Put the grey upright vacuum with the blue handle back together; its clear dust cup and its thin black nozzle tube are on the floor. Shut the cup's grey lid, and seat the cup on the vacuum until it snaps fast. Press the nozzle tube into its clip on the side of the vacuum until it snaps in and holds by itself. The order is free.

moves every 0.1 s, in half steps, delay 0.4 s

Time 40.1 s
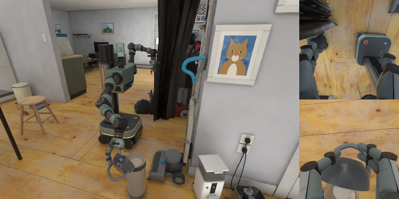C523 R450676413486589456404500530033t500474645i512524646m488525646e412623504 L510597698500600500473500404126t500575645i512426647m488426647e443529741

R526474544500498500500t500501500i500499500m500499500
R527476546t500507499i500494499m500494499
R527480546t500514496i500489497m500489497
R529486547t500498501i500501501m500500501
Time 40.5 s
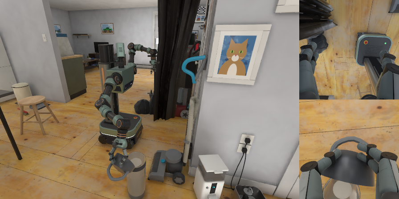C523 R454679419486588455405500530033t500474645i512524646m488525646e409624505 L510597698500600500473500404126t500575645i512426647m488426647e443529741

R531492547i500505501m500502501
R531498547
R530504545m500504502
R528506543t500499500m500504502
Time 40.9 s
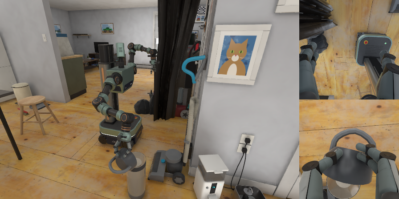C523 R459673428486588455404500529023t500480644i512520645m488523646e405622504 L510597698500600500473500404126t500575645i512426647m488426647e443529740

R523508539
R520510534
R518508527
R516502525m500499500
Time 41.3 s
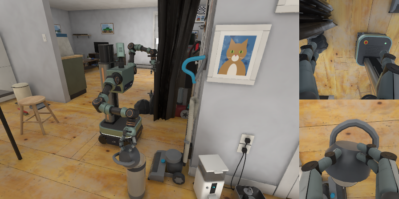C523 R465671437486588455404500529031t500475646i512524646m488523646e406623505 L510597699500600500473500404126t500575645i512426647m488426647e443529741

R514498524
R512496524m500498499
R511490521
R507480514
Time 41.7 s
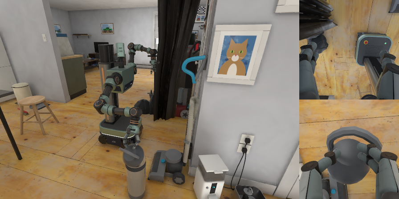C523 R471673446486588455404500529033t500474645i512524646m488526647e407628506 L510597698500600500473500404126t500575645i512426647m488426647e443529740

R504474509
R501474504
R501482502
hold
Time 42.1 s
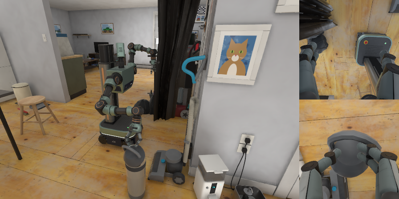C523 R474672451487588455404500529033t500474645i512524646m488525647e409630507 L510597698500600500473500404126t500575645i512426647m488426647e443529740

hold
hold
R498498499
hold
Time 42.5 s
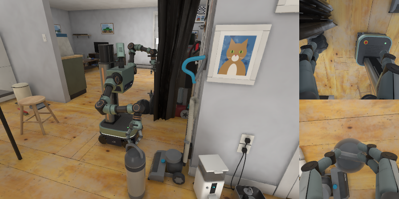C523 R474667452487588455404500529032t500474645i512524646m488524646e409629507 L510597698500600500473500404126t500575645i512426647m488426647e443529741

R498498499
R498498499
R498498499
hold
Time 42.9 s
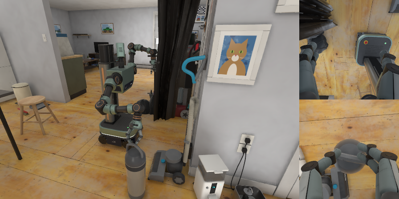C523 R474668452487588455404500529032t500474645i512524646m488524646e409629507 L510597698500600500473500404126t500575645i512426647m488426647e443529741

hold
hold
R499494502 L498496501
R499486502e504492501 L498488501e501488498
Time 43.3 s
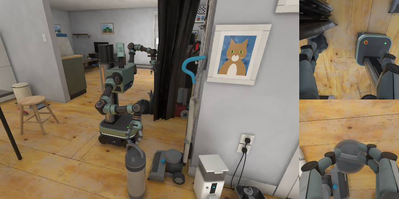C523 R474668451487588455404500529032t500474645i512524646m488524646e409629506 L510597698500600500473500404126t500575645i512426647m488426647e443529741

R498474499e504478501 L499474502e501474498
R498462499e502466501 L499462502e501462498
R499452502e502460501 L498454501e499458496
R499444502e502456499 L498448501e496454493
R499450502e502458499 L499452502e499456496
R499458502e502462501 L499460502e502460501
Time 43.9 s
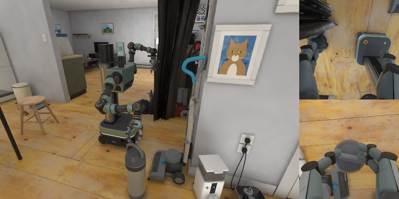C523 R474665451486588455404500529032t500474645i512524646m488524646e409626506 L510594698500600500473500404126t500575645i512426647m488426647e443526740

R499460502e502462501 L499460502e502460501
R498460501e502464501 L498462501e502460501
R498460501e502462501 L498462501e502460501
R498458499e502462501 L499460502e502460501
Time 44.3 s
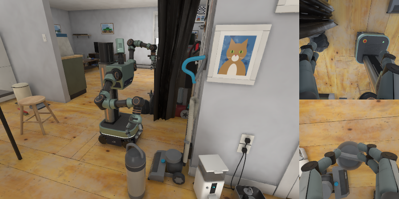C523 R474654451486588455404500529032t500474645i512524646m488524646e410617506 L510583698500600500473500404126t500575645i512426647m488426647e442517739

R500456500e502462501 L499458502e500458500
R499458502e502462501 L498460501e502458501
R498460501e502462501 L498460501e502460501
R498456501e502460501 L499458502e501458498
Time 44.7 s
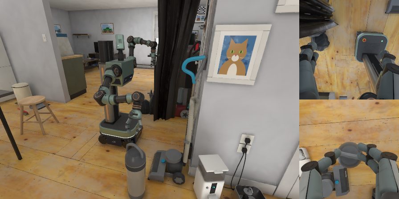C523 R474646451486588455404500529032t500474645i512524646m488524646e409608506 L510575698500600500473500404126t500575645i512426647m488426647e442508739

R498456501e502462501 L499458502e501460498
R499460502e502464501 L498462501e502462501
R499468502e501466502 L498468501e505464505
R498476501e501474504 L499478502e508470508
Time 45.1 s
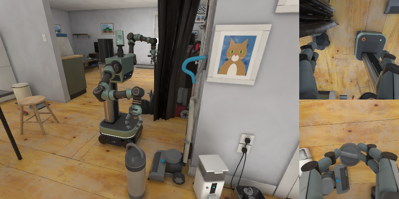C523 R474637451486588455404500529032t500474645i512524646m488524646e410599506 L510566698500600500473500404126t500575645i512426647m488426647e442499739

Le505486505
hold
hold
hold
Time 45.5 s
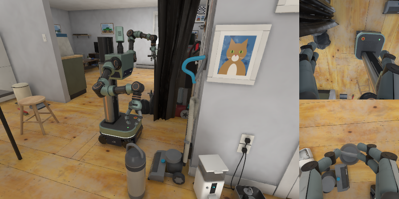C523 R474629451486588455404500529032t500474645i512524646m488524646e409591506 L510558698500600500473500404126t500575645i512426647m488426647e443491740

hold
R501510504502510492500
R503526505507522483500t500499500i500501500m500501500
R504540507510532476500
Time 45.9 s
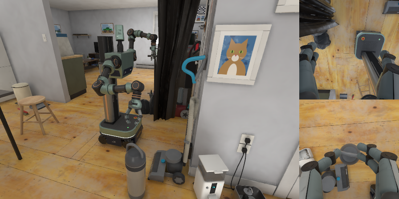C523 R474628451487588455404500529032t500474645i512524646m488524646e409589506 L510557698500600500473500404126t500575645i512426647m488426647e443489740

R506548510514540471500
R505550512514546469500 L498498501
R503548511514548471500t500499500i500501500m500501500
R501546511516550471500
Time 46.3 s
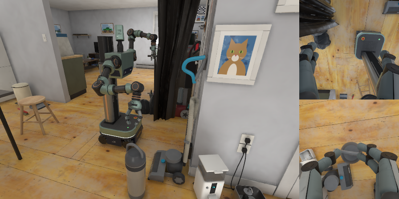C523 R475631452488590458407505536033t500474645i512524646m488524646e409589507 L510557698500600500473500404126t500575645i512426647m488426647e443489740

R501542511518550472500m500501500
R501536511517550474500
R499534510517550475500
R498532508517552475500
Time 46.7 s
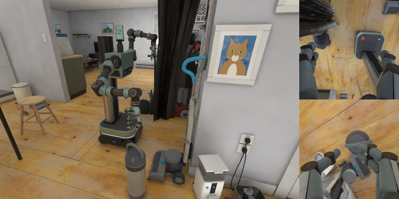C523 R476642454497596471427518566034t500473645i512525646m488525647e407590507 L510557698500600500473500404126t500575645i512426647m488426647e443489740

R498528506516552477500t500499500i500501500m500501500
R499526504518552480500
R499526502518552480500t500499500m500501500
R498522501518552480500i500501500
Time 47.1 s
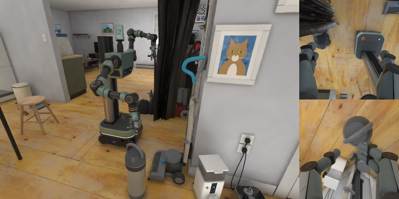C523 R477652457508598483462519590036t500473646i512526646m488526647e404589507 L510557698500600500473500404126t500575645i512426647m488426647e443489740

R496520499519554482500t500499500i500501500m500501500
R495518497519552482500
R495516497517548484500
R495512497514540487500
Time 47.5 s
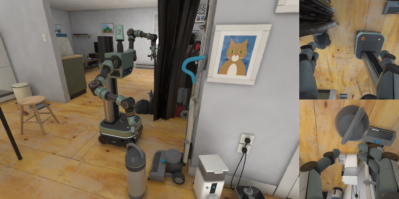C523 R477658457518598490503509600037t500472646i512527646m488527647e401589507 L510557698500600500473500404126t500575645i512426647m488426647e443489740

R497506497510530492500
R499502498505516495500
hold
hold
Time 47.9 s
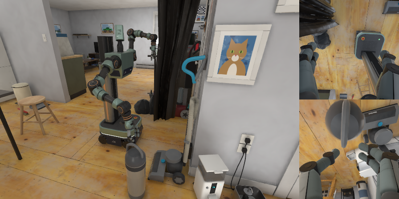C523 R476663457528596495542492591039t500471646i512527646m488527647e399588508 L510557698500600500473500404126t500575645i512426647m488426647e443489740

hold
hold
R499496502
R499496504
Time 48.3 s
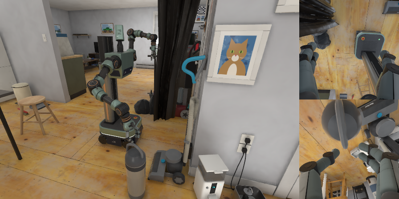C523 R476665456532595495553486583039t500471646i512527646m488528647e398588508 L510557698500600500473500404126t500575645i512426647m488426647e443489740

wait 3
R500512500
R498528499500498500500
R497542497
R497548497500498500500
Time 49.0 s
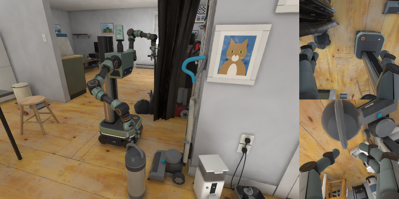C523 R476664457532595495553486583039t500471646i512527646m488528647e398588508 L510557698500600500473500404126t500575645i512426647m488426647e443489740

R501550498498498499500
R502552499
R502550499
R502548501500500500500
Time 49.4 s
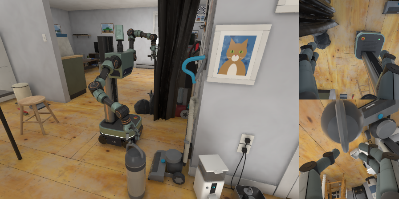C523 R476669456532595496553486584039t500471646i512527646m488528647e401594510 L510557698500600500473500404126t500575645i512426647m488426647e443489740

R502538501
R502528501
R500518500
R500510500
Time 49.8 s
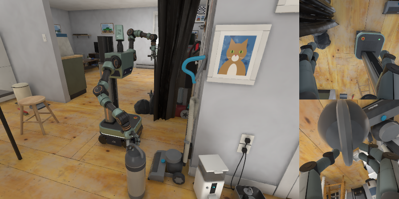C523 R476682455532595496552486584039t500471646i512527646m488528647e407602514 L510557698500600500473500404126t500575645i512426647m488426647e443489740

R498508501
R499512502
R499516502t500498501
R499518504
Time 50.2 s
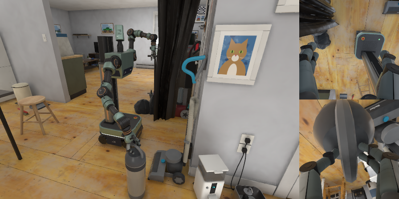C523 R477689455532595496552486585039t500472645i512527646m488528647e413605516 L510557698500600500473500404126t500575645i512426647m488426647e443489740

Rt500495502
hold
Rt500493502
Rt500492503
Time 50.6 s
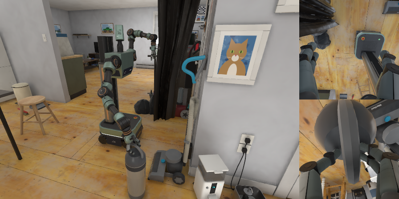C523 R477690455532595495552487585036t500474644i512527646m488528647e414605517 L510557699500600500473500404126t500575645i512426647m488426647e443489740

Rt500491503
R497504505t500491503
R497494505t500495502m500499500
R495480503i500499500
R495464503t500499500i500500501
R496452501t500509498i500495499m500495499
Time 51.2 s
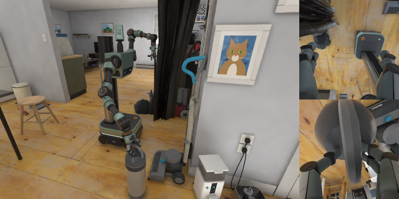C523 R477690455531595494552488585036t500475644i512527646m488528647e414605517 L510557699500600500473500404126t500575645i512426647m488426647e443489740

R497454503t500518494i500488497m500488497
R497462503t500506498i500495499m500496499
R497474503t500496501i500502501m500502501
R499486502
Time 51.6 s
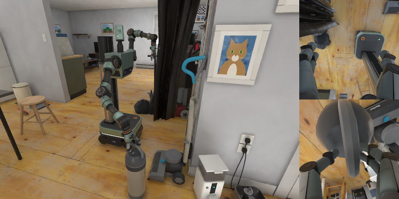C523 R476686455532595496552487585040t500470646i512527647m488527647e410604515 L510557698500600500473500404126t500575645i512426647m488426647e443489740

hold
R499496502
Rt500503500i500496500m500496500
Rt500504500i500495500m500495500
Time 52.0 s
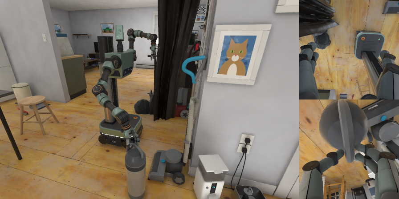C523 R476679456532595496552487585024t500479643i512521646m488521645e404599513 L510557698500600500473500404126t500575645i512426647m488426647e443489740

Rt500504500i500495500m500495500
Rt500504500i500495500m500495500
Rt500504500i500495500m500495500
Rt500504500i500495500m500495500
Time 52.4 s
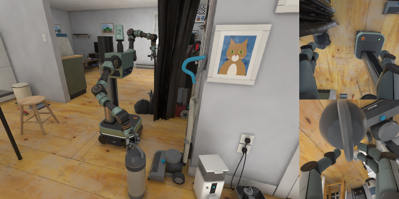C523 R476678456532595496552486585032t500474645i512524647m488524647e404599513 L510557698500600500473500404126t500575645i512426647m488426647e443489740

Rt500504500i500495500m500495500
Rt500504500i500499500m500498500
Rt500501500i500499499
Rt500517492i500485494m500486494
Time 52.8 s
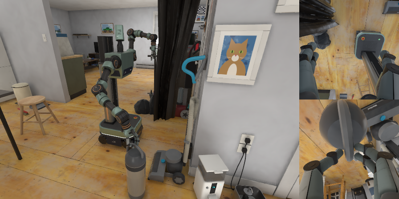C523 R476678456532595496552486585021t500480645i512518647m488518647e404599513 L510557698500600500473500404126t500575645i512426647m488426647e443489740

Rt500533480i500472486m500472486
Rt500542469i500464479m500464478
Rm500465479
Ri500465479
hold
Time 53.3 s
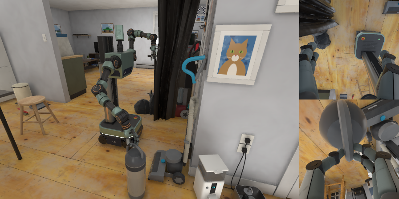C523 R476678456532595496552486585013t500484645i512515646m488514646e404599513 L510557698500600500473500404126t500575645i512426647m488426647e443489740

Rt500540471
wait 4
R498494499
hold
hold
hold
R499492502
R499490502
R501486502
R501480502
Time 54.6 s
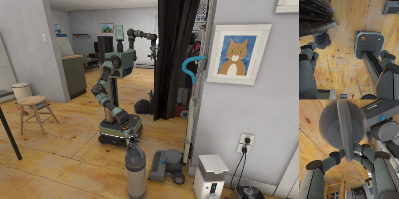C523 R476678456532595496552486584011t500485644i512514646m488513646e404599513 L510557698500600500473500404126t500575645i512426647m488426647e443489740

R505472503
R509466506500498500500
R511456511500496500500
R517448513
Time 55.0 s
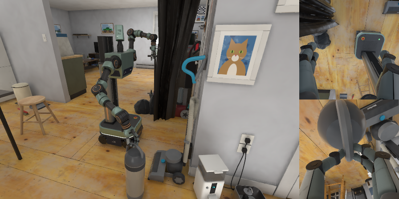C523 R476677456532595496552486584011t500485644i512514646m488513646e404599512 L510557698500600500473500404126t500575645i512426647m488426647e443489740

R523442514500496500500
R530436520502494499500
R535432524502494499500
R539428525500494500500
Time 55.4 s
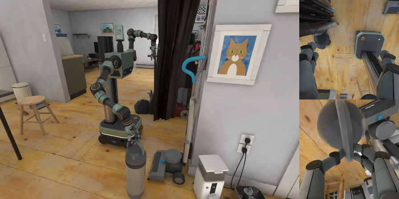C523 R478670457532595497550486585011t500485644i512514646m488513646e402595511 L510557698500600500473500404126t500575645i512426647m488426647e443489740

R544424528501494498500
R548422531502492499500
R547426533502492501500
R550428538502492499500
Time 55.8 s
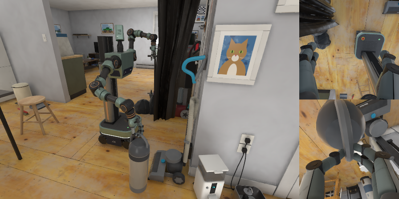C523 R485658462532595499547485587011t500485644i512514646m488513646e402591508 L510557698500600500473500404126t500575645i512426647m488426647e443489740

R551432540501492498500
R553434543501492498500
R553440549502490501500
R556446554502490501500
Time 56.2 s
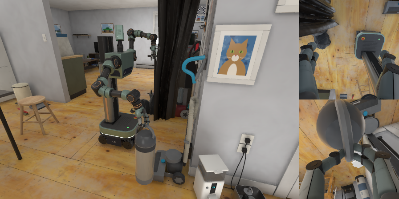C523 R496642468533595502542484589011t500485644i512514646m488513646e407590507 L510557698500600500473500404126t500575645i512426647m488426647e443489740

R556454556501492498500
R555460560501492498500
R554464562500492500500
R556468562500492500500
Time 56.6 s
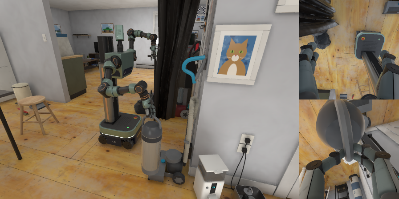C523 R508630478533594506535482592011t500485644i512514646m488513646e418594509 L510557698500600500473500404126t500575645i512426647m488426647e443489740

R554474562500492500500
R555478560500492500500
R552484555501492498500
R549488548501494498500
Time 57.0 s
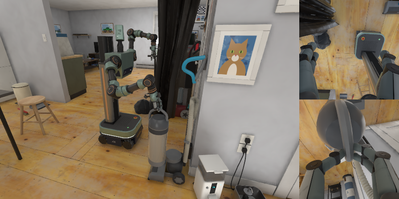C523 R521622491533594508530482594011t500485644i512514646m488513646e433599515 L510557698500600500473500404126t500575645i512426647m488426647e443489740

R547492541500496500500
R545496535500496500500
R542502528
R541504523
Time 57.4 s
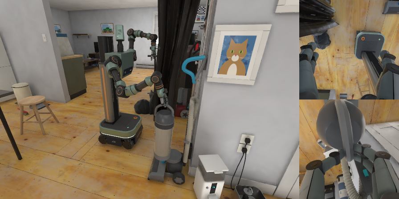C523 R533620503533594510524481595011t500485644i512514646m488513646e448602524 L510557698500600500473500404126t500575645i512426647m488426647e443489740

R539506518
R533508515
R528508512
R525506509
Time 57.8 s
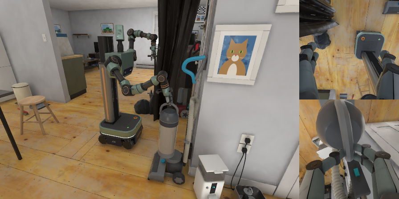C523 R543621510532594511522481596011t500485644i512514646m488513646e459601532 L510557698500600500473500404126t500575645i512426647m488426647e443489740

R521502508
R517500505
R511500505
R507498504
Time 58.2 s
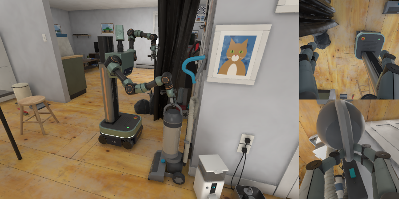C523 R550623513532594511522481596011t500485644i512514646m488513646e465600537 L510557698500600500473500404126t500575645i512426647m488426647e443489740

R504496501
R500494500t500539472i500464478m500465479
R498494501
hold
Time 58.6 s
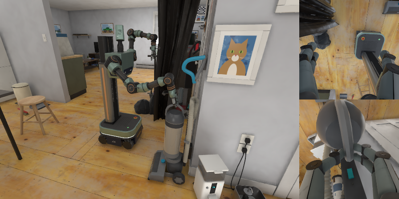C523 R555625514532594511522481596011t500485644i512514646m488513646e468598539 L510557698500600500473500404126t500575645i512426647m488426647e443489740

hold
hold
hold
hold
